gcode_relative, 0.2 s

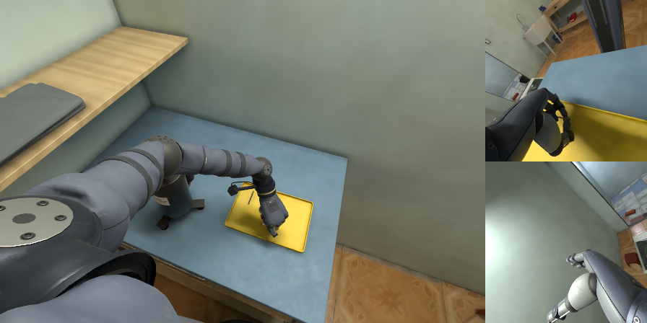R 429 -343 1633, 94 33 -6, 31 -93 -21, 96, tips 15 -12 123, 21 106 124, 4 106 125, -13 107 122, -28 104 102. L 456 141 846, 1 0 -100, 55 83 1, 1, tips 18 -34 106, 18 -58 108, 7 -44 65, -10 -41 57, -21 -41 52. Base. Head 31 50. Camera 117 39 1599, 55 33 -76, 51 -86 0

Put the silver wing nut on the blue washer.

T2 G91 G1 X-5.0 Y17.7 Z36.0 A-0.9 B-2.1 C6.8 S0.0
T2 M100 (middle) 0.0 -1.0 -1.5
T2 M100 (ring) -1.0 -0.7 -0.3
T2 M100 (little) -0.3 -0.9 -0.9
